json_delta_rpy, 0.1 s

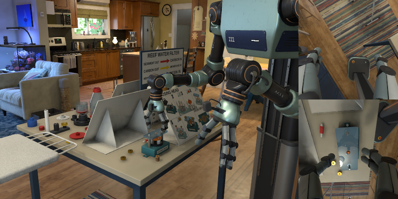R 334 -325 923, 0 0 -100, -55 84 0, 66, tips 0 -42 145, 12 41 147, -12 41 147. L 368 243 1062, 34 0 -94, 0 -100 0, 126, tips 0 75 145, 12 -74 147, -12 -74 147. Base. Camera 749 845 1386, -30 -92 -25, -95 31 1

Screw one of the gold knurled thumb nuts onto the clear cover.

{"right": {"position": {"x": -0.2, "y": -0.2, "z": 1.0}, "grip": 0.53}}
